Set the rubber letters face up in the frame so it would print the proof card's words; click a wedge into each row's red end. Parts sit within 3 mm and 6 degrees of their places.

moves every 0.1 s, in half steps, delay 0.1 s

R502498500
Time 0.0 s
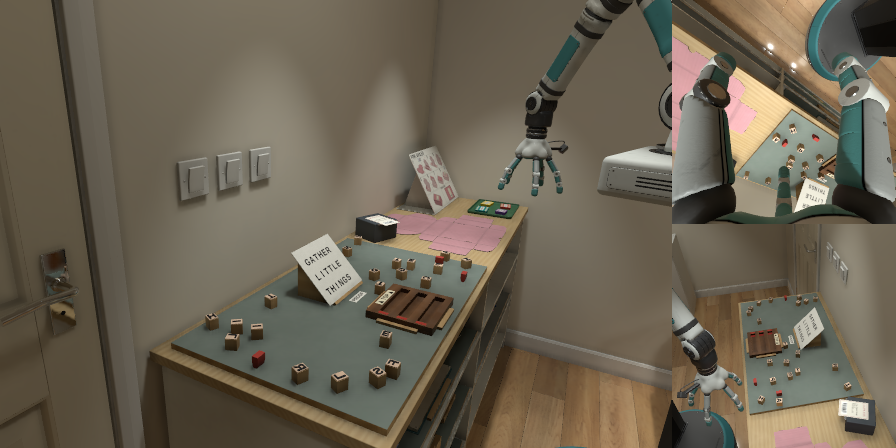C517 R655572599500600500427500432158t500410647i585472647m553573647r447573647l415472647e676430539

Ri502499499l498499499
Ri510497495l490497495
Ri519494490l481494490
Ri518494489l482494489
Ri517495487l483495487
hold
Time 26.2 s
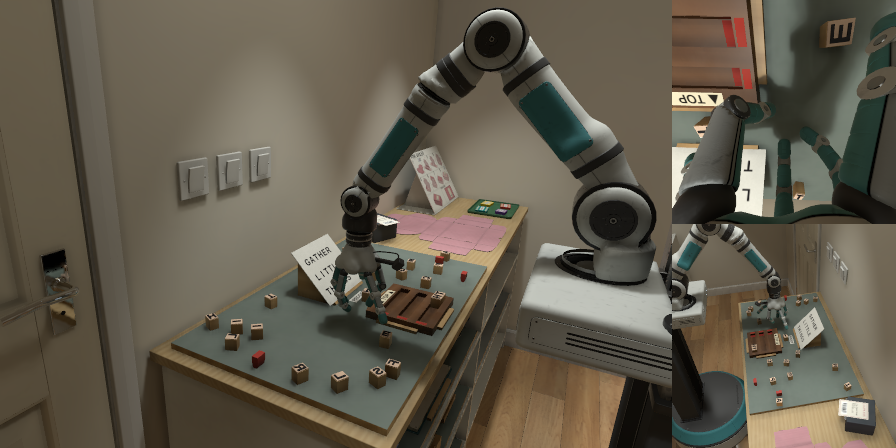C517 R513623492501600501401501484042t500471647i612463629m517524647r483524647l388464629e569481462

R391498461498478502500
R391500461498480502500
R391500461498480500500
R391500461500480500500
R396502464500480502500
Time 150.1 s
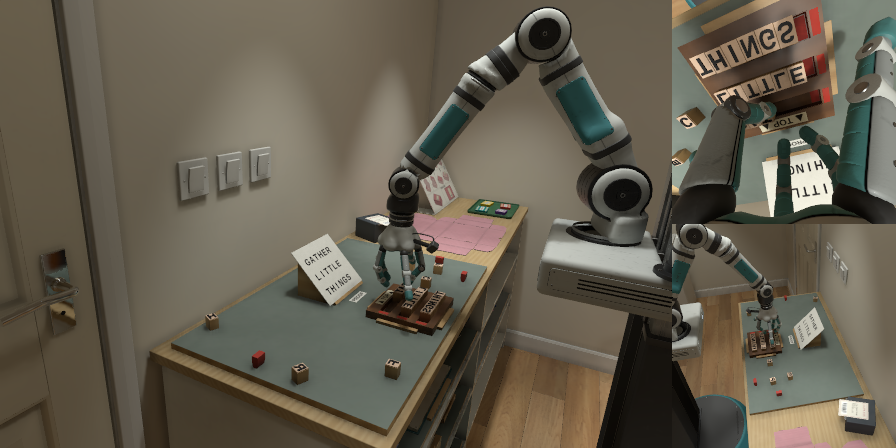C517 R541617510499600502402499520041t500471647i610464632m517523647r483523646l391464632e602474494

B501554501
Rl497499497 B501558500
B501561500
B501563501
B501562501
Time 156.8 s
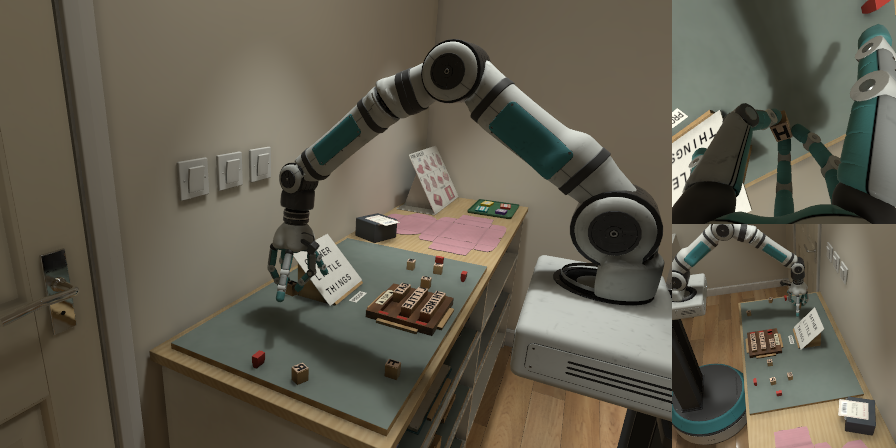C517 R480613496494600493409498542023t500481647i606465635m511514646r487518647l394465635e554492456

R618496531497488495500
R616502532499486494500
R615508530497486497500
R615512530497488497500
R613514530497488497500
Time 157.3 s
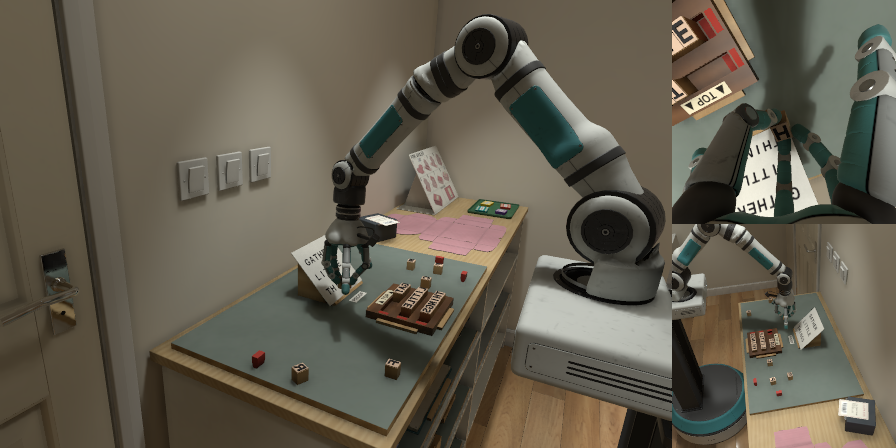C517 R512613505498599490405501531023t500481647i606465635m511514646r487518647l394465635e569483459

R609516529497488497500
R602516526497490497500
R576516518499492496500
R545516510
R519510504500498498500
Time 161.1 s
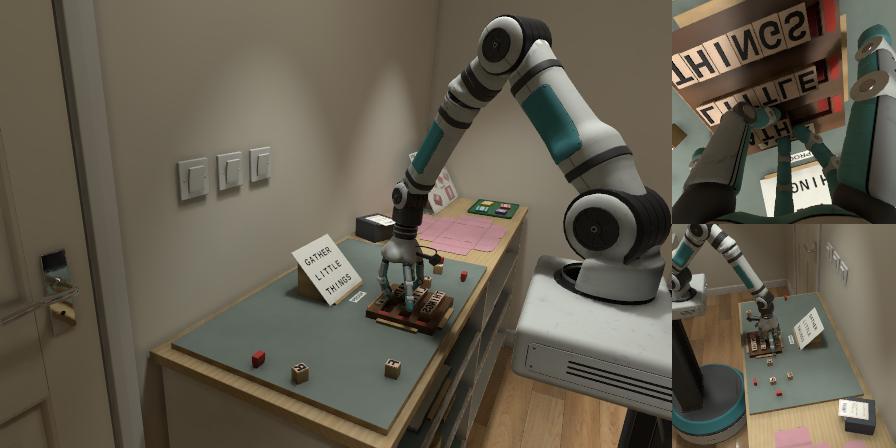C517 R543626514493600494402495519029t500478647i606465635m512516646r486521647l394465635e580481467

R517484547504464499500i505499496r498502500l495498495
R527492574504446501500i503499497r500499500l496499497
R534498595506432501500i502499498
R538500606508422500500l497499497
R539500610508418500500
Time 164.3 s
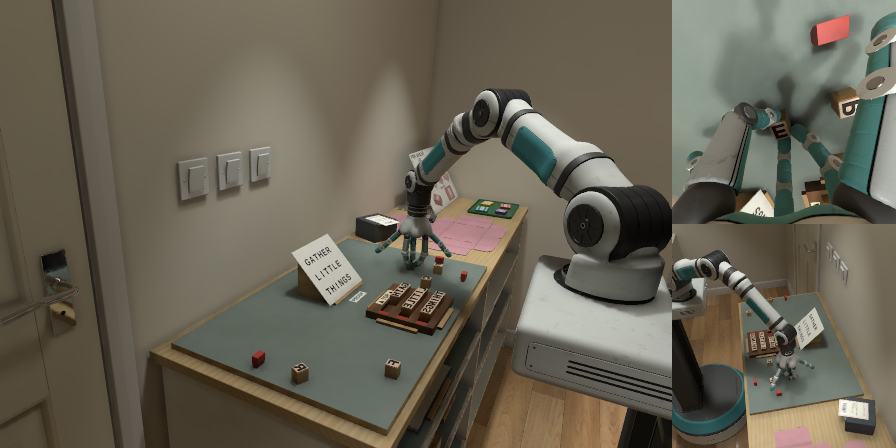C517 R565630579500600500489500401022t500481647i612464629m510513647r488517648l389464631e589512496

R499470494500502500500i495502504
R493458479500514498500
R485458458500526498500r502495498l499500499
R475466434499544496500i499500501
R468480411499558494500
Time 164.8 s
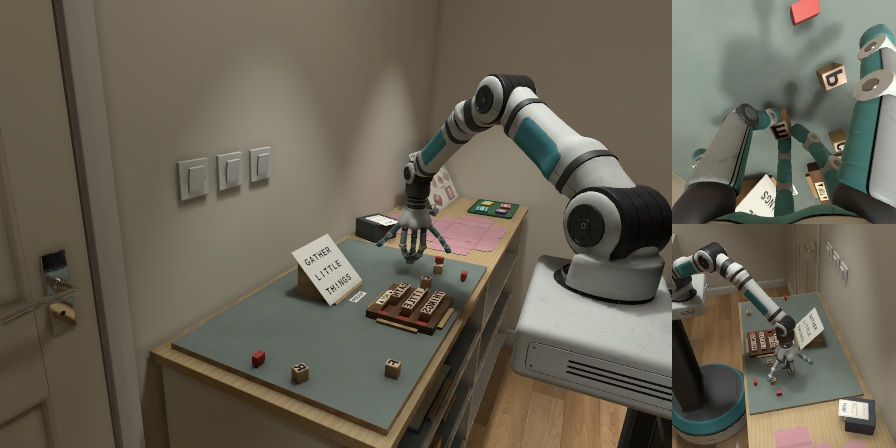C517 R562622573501600500475500403022t500481647i607466634m510513646r488518648l393466635e588505492

R463488398499566494500
R462490394499570494500
R461492392499572494500
R461492392501572494500
R462492394500572492500
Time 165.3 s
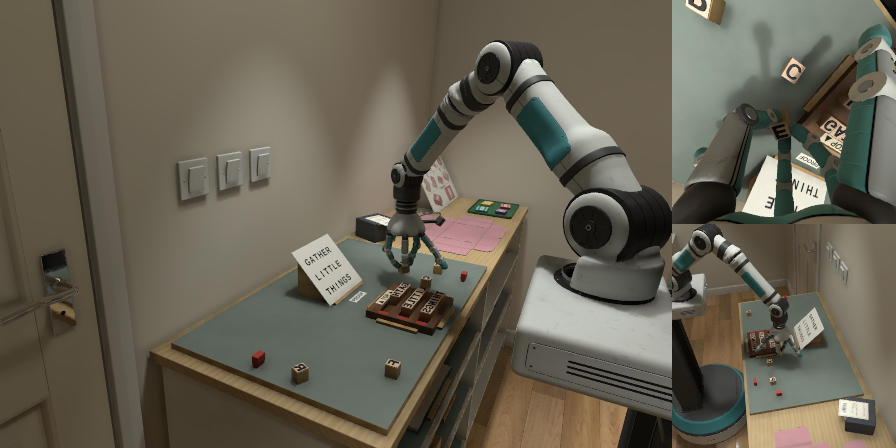C517 R552619545505600497422503437022t500481647i606465635m510513646r488518648l394466636e583491479

R460492394500572492500
R460494394503570493500
R463494398503568493500
R468496411503560493500m499501500
R474500428501550494500
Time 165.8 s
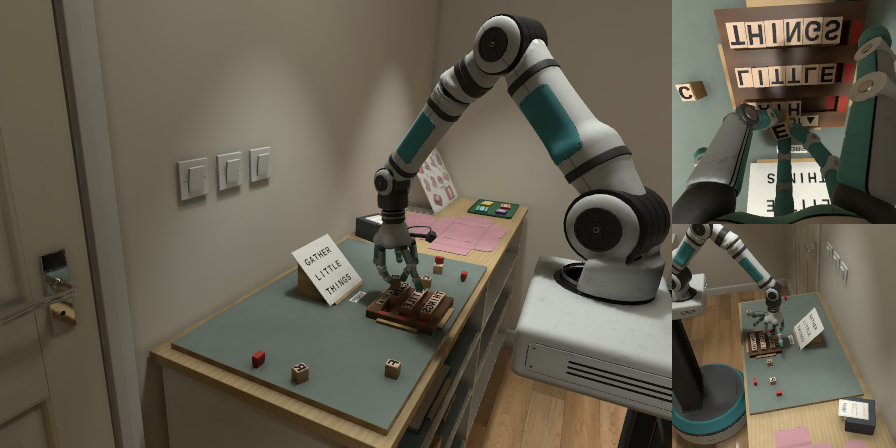C517 R541618517510599495401510497022t500481647i606465635m510513646r488518648l394466636e578482466

R483504451501534496500
R492508473500520498500
R498506490
R502502498
hold
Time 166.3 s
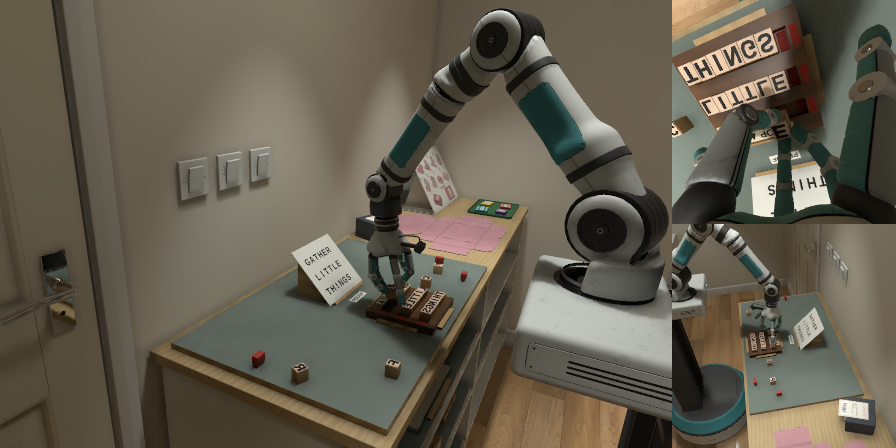C517 R538619508512599493403513520022t500481647i606465635m510514646r488518648l394466636e575480461

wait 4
R504500501
hold
R502498500
hold
R502500500
R504514501502498500500
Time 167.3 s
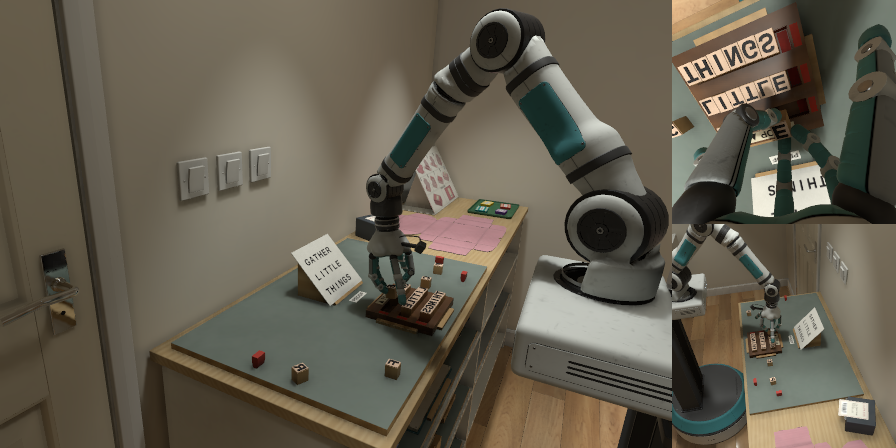C517 R538620508512599493403513520022t500481647i606465635m510514646r488518648l394466636e575480461

R506526501
R504526501502498502500
R504516501
R502508502503500503500
R500504500503500505500
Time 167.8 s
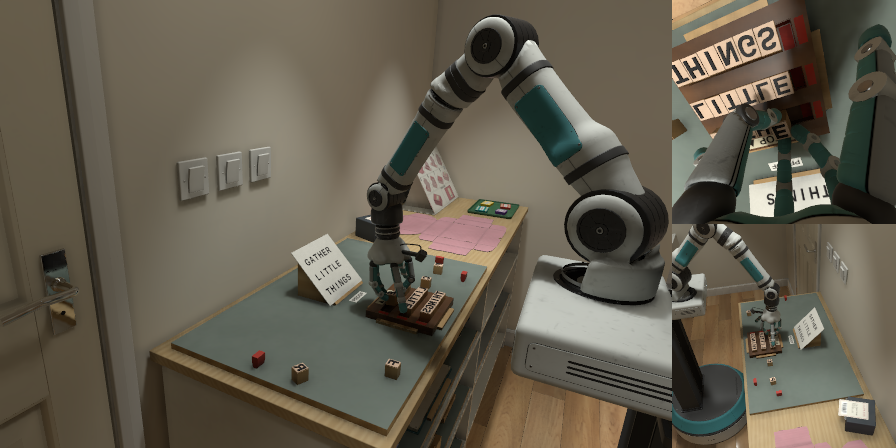C517 R539625508511599495402512518022t500481647i606465635m510514646r488518648l394466636e573483463

R502504500506500509500
R506506499507500513500
R507508496507500513500m500499499r503494497
R506508499507500511500
R507506503
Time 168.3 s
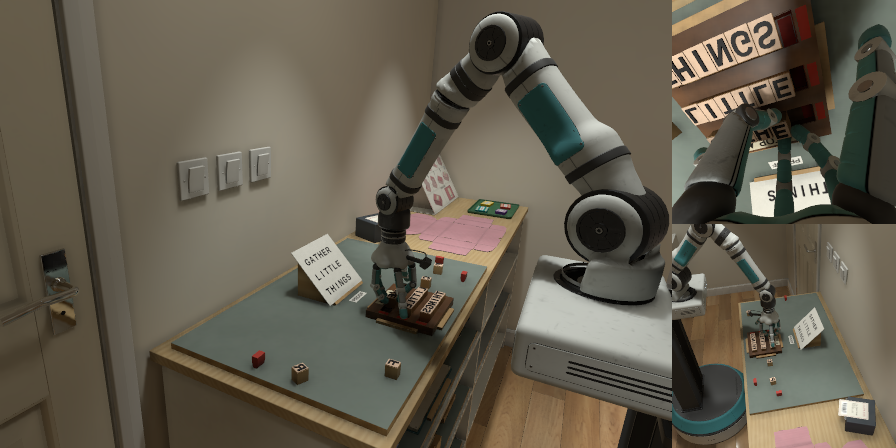C517 R539627508503600500402503519022t500481647i606465635m510514646r488518648l394466636e575481463

R507502505500500502500
hold
hold
hold
R502500500t500502499r501497499l498499499
Rt500499500r501500500l499500500
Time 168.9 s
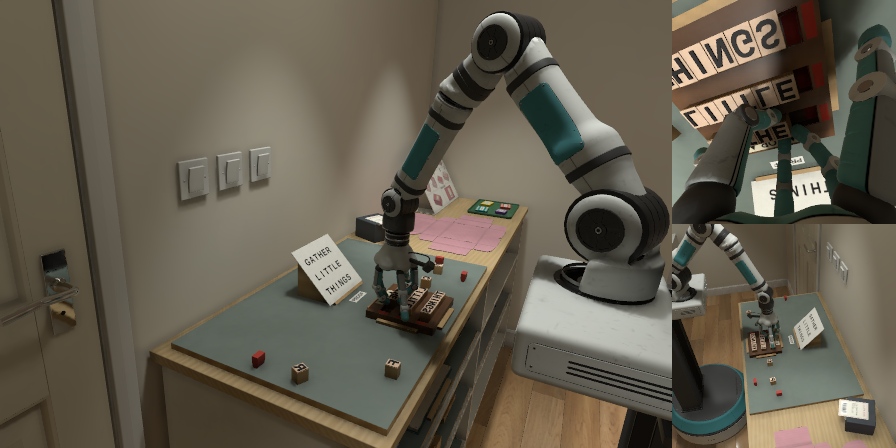C517 R540628509500600501402500519022t500481647i606465635m510514646r488518648l394466636e576481463

Rm500501500r500501500
R502496500t500499500m501501500r499501500
R502492500t500499500m501502500
R502486500t500499500m501502500r499501500
R502482500t500495499m503504500r497503499
R499478494500504500500t500492500i503499497m505507501r496505499l496498496
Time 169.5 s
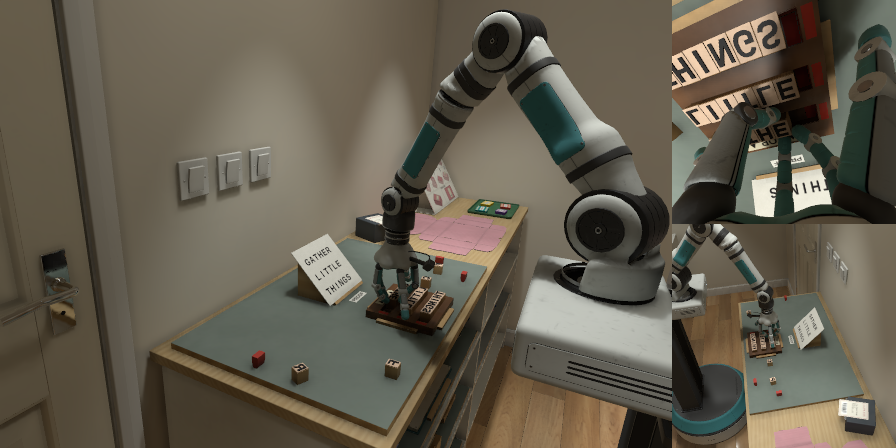C517 R540627509500600501402500519026t500479647i606465635m511515646r487519648l395466636e576480463

R485478481500516500500t500492500i505498496m505507501r496504499l495498496
R471482463498530500500t500496500i505498495l496498497
R456490442498546500500i504499497l496499497
R445496426498560500500l496498496
R438500415496568501500i503499497l496499496
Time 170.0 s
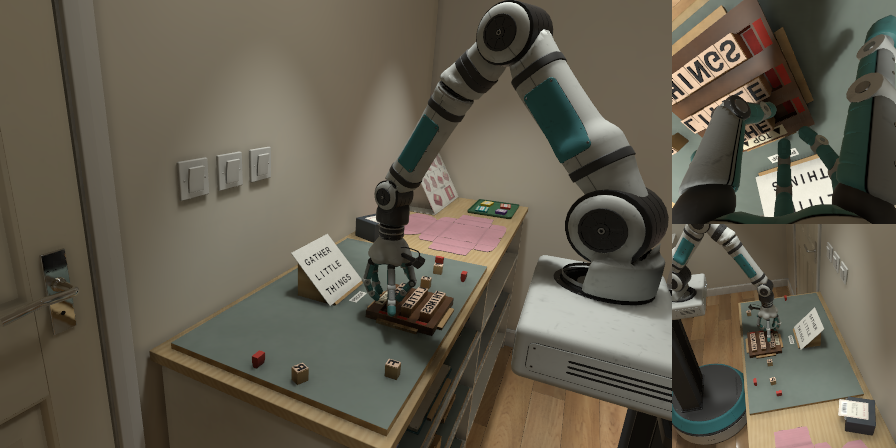C517 R535622503500600500406500535041t500471647i611464631m516522647r483524647l392465634e575478457

R435500412496574501500l496499496
R433500411496574501500r500499500
R433500411496574501500
R433502411496576499500
R433502411496576499500
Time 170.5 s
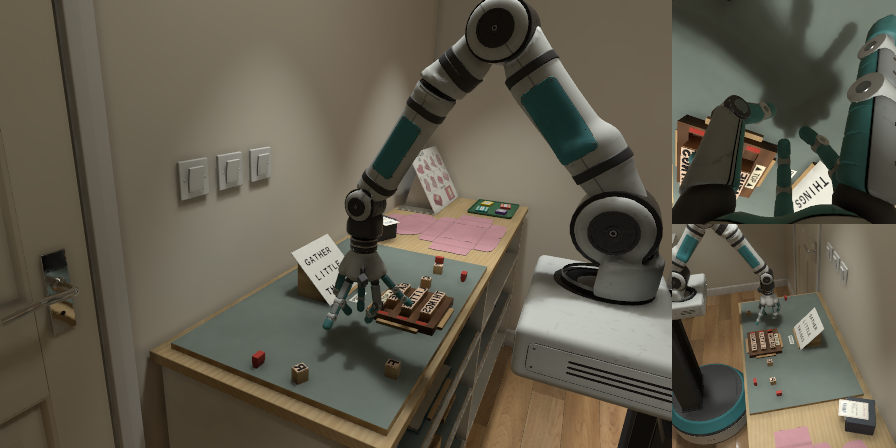C517 R516623477500600498453502588041t500471647i611464631m517523647r483523647l390465632e567478447

R433500412496574499500
R433500412496574499500
R433500412496574499500
R436500416496572499500
R445502426495562497500
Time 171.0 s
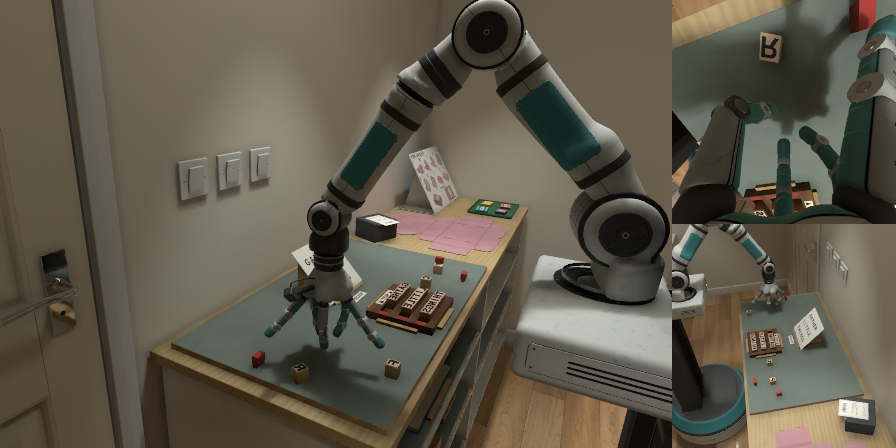C517 R497623453500600495522505598041t500471647i611464631m517523647r483523647l390465632e557481436

R456504440496550499500
R471508461496534501500
R485508479498520500500
R496506493
R502500498
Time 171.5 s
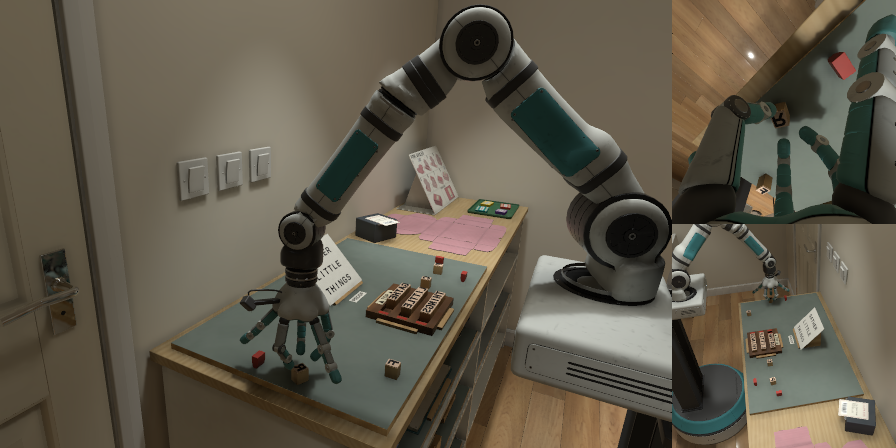C517 R486625438499600493559506581041t500471647i611464631m517523647r483523647l390465632e551485431

hold
hold
hold
hold
R500510502t500504500i502500498m498497500r503497500l497499497
R500522502t500508500m496494500r505494500
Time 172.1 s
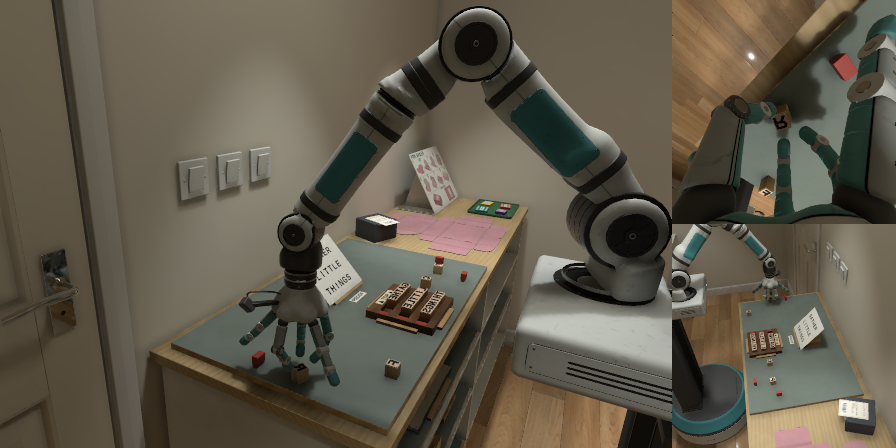C517 R486626438499600493559506580041t500471647i611464631m517523647r483523647l390465632e551485430

R502522502t500510500m494492500r506492500
R502514500t500506500m494491500r506491500
R502506500t500506500m497495500r504495500
Rt500503499m499499499r502497498
Rt500504497i501499499m500500498r501497497l499499499
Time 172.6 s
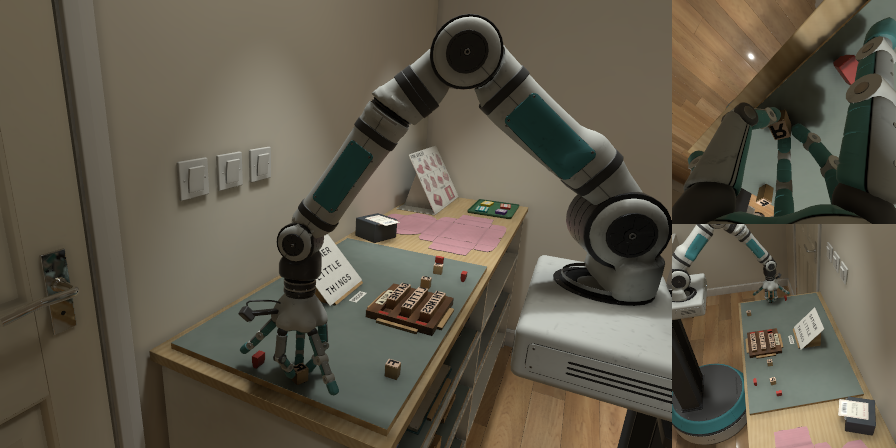C517 R485630438499600493559506580022t500480648i610465632m510514647r489517649l390465632e548488431

R502496502t500504497i500499500m500500499r501496497l500499500
R504484501t500503498i499500500l501500501
R507472505500496500500i499500501
R517470521500482500500
R532472540500464498500i497501502
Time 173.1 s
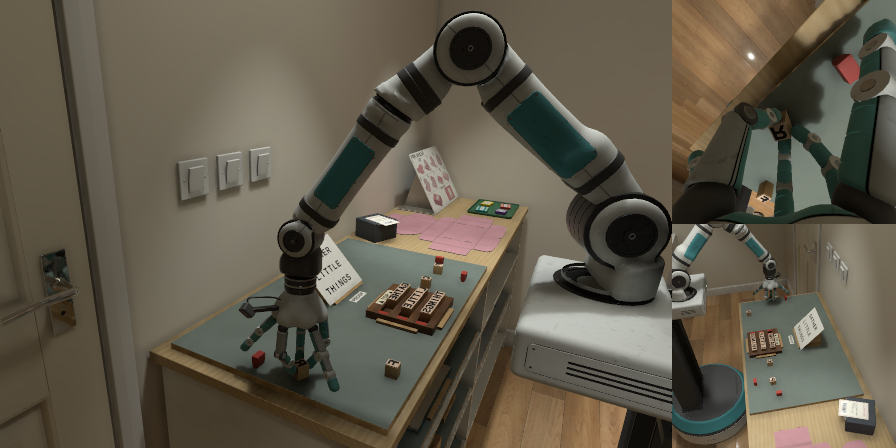C517 R486627438499600493558506581022t500481647i609464632m510514646r488518647l390464632e550486431

R549478563500446498500i499501501
R563484580500430498500
R572488591498420498500i498501501l501500501
R574488594497416497500
R574488594497416497500
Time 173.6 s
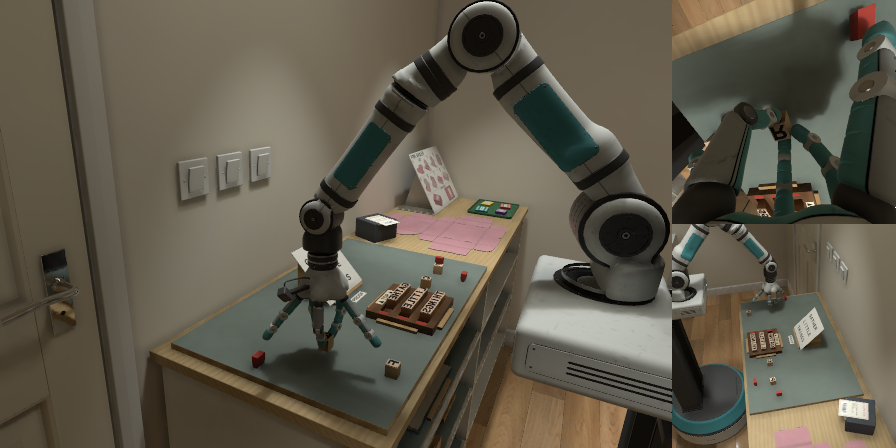C517 R499622456504600493508507599022t500481647i608465634m510514646r488517647l391464632e558481439

R574488594495414497500
R574490594495414495500
R574490594493416495500
R574488594491416496500
R572490593491418496500
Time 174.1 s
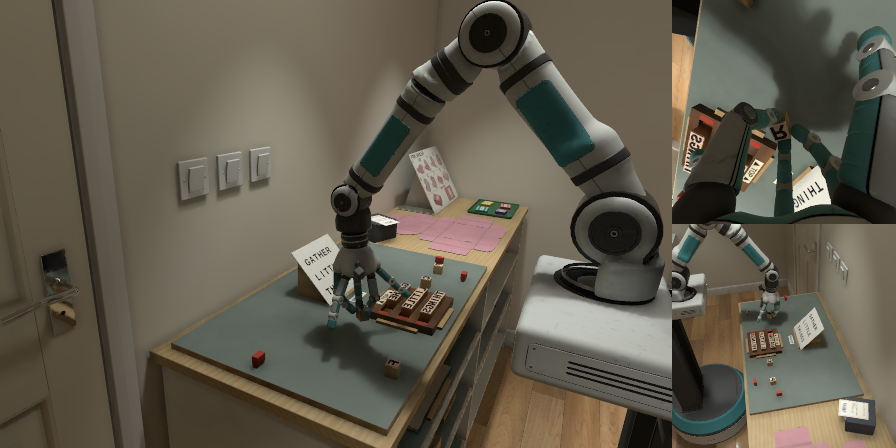C517 R519620482512599494435513575022t500481647i605466635m510514646r488517647l391464633e566479449

R563492582493428495500
R552496566493442497500
R534502544495460497500
R520508524497476497500
R508506508
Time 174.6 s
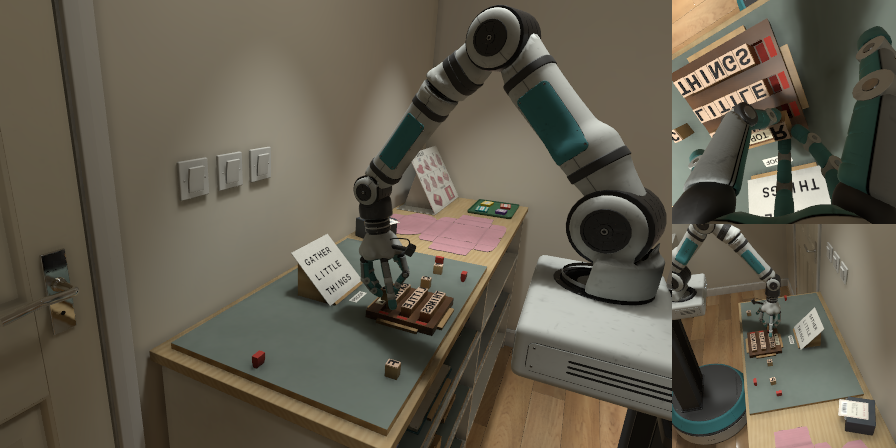C517 R534618501518598495405518527022t500481647i605466635m510514646r488517647l391464633e571480458

hold
hold
R502516502502500502500
R505532503505498503500
R504530501
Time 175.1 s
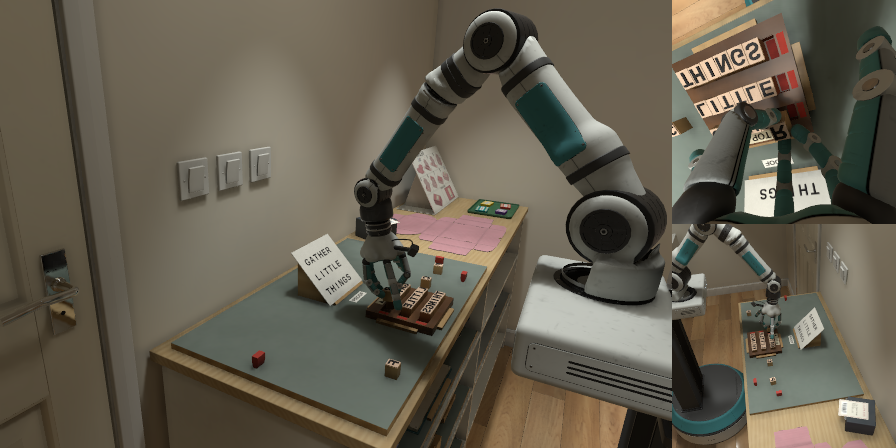C517 R536621503519598496404519520022t500481647i605466635m510514646r488517647l391464633e571481459

R502518500
R500508500503500503500
R500502502503500505500
R502502500504500509500
R505506497507500513500
